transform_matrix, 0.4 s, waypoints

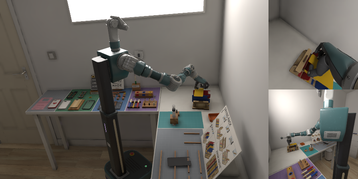R 669 -298 107, -2 -1 -100, 67 -74 -1, 31, tips 16 16 107, 16 79 107, 7 44 70, -10 41 61, -22 40 55. Base. Camera -796 -1478 1115, 49 74 -46, 80 -59 -11
matrix: 0.738 0.674 -0.021 0.669 0.674 -0.738 -0.009 -0.298 -0.021 -0.008 -1.000 0.107; gripper: 0.031; thumb: 0.016 0.016 0.107; index: 0.016 0.079 0.107; middle: 0.007 0.044 0.070; ring: -0.010 0.041 0.061; little: -0.022 0.040 0.055
base: 0.000 0.000 0.000

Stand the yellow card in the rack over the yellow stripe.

matrix: 0.738 0.675 -0.021 0.669 0.675 -0.738 -0.008 -0.297 -0.021 -0.008 -1.000 0.109; thumb: 0.016 0.015 0.107; middle: 0.007 0.043 0.074; ring: -0.010 0.039 0.066; little: -0.021 0.039 0.059
